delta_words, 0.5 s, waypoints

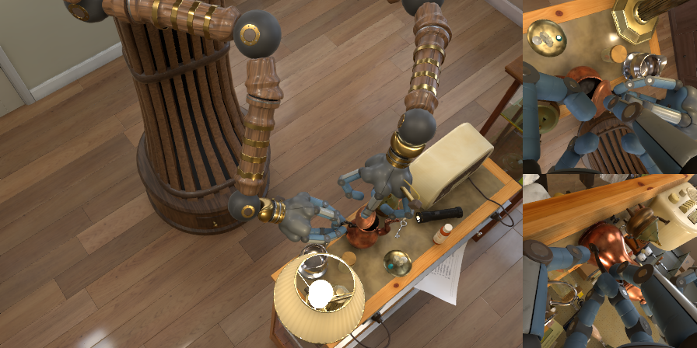R 219 1299 544, 91 42 -1, 42 -91 -1, 21, tips 0 -50 179, 12 0 180, 0 -9 162, -11 0 179. L 277 1218 547, -27 90 -34, -37 -42 -83, 15, tips 0 0 179, 34 0 132, 0 -34 133, -34 0 132. Camera 2253, 1 88 48, 100 -1 0

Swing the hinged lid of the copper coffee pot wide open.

R right 1 open 3t500500499i495500498m500503503r506500497 L left 32 up 1 tipright 10 open 1t500501500i500500500m500500500r500500500
